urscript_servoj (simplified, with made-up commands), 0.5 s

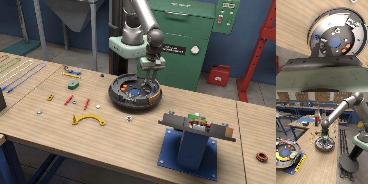R joints 49 41 34 94 -27 54 16, 541 -239 917, 0 0 -100, -36 -93 0, 20. Torso joints 510. Base. Camera 1275 -892 1507, -65 51 -56, 58 81 7
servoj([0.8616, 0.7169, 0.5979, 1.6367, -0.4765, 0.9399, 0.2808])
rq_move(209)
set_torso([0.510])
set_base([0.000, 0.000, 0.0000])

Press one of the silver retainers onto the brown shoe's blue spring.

servoj([0.8067, 0.7557, 0.5944, 1.5678, -0.4842, 0.9673, 0.3119])
rq_move(255)
set_torso([0.511])
set_base([0.000, 0.000, 0.0004])
